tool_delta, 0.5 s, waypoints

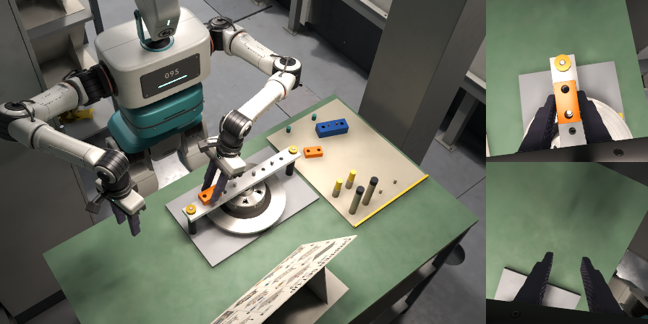R -266 1201 706, 0 100 0, -77 0 64, 45. L -54 1245 845, -28 94 -21, -60 0 80, 34. Base. Camera 1414, 3 79 61, 100 -3 0

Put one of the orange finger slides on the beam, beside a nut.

R500500500 L493500518500500500490 B500500500
